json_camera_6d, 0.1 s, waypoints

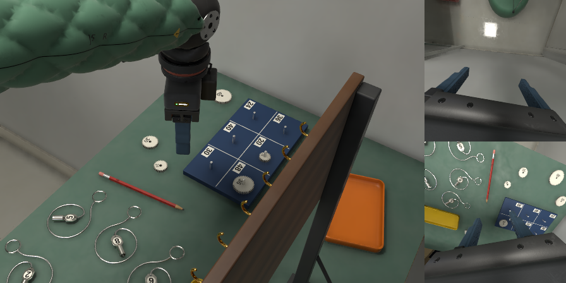R -42 -18 763, -4 68 73, 3 -73 68, 61. L -485 -511 1033, -4 68 74, -76 -50 42, 110. Camera 1564, 4 -68 -73
{"right": {"position": [-0.042, -0.018, 0.763], "rotation": [-0.999, -0.049, -0.008, 0.031, -0.733, 0.679], "gripper": 0.061}, "left": {"position": [-0.485, -0.511, 1.033], "rotation": [-0.646, 0.544, -0.535, -0.762, -0.496, 0.416], "gripper": 0.110}}

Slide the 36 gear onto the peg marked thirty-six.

{"right": {"position": [-0.018, -0.008, 0.778], "rotation": [-0.991, -0.123, 0.057, 0.129, -0.725, 0.677], "gripper": 0.055}, "left": {"position": [-0.485, -0.511, 1.033], "rotation": [-0.646, 0.544, -0.535, -0.762, -0.495, 0.417], "gripper": 0.110}}
